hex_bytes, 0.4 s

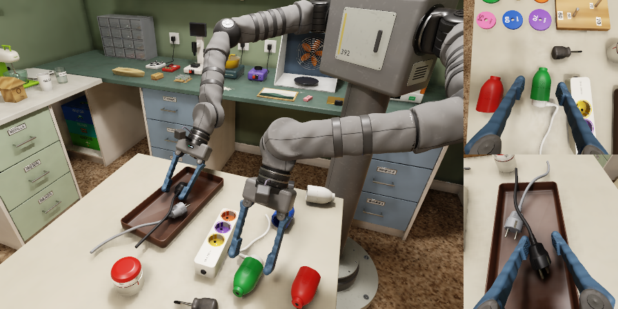R -165 552 683, -39 73 -56, -89 -13 44, 44. L 46 505 408, -24 88 -41, -86 0 51, 64. Camera 1345, 0 53 85, 100 -1 0

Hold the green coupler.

7FF801800800800800A598008028008008008007AE
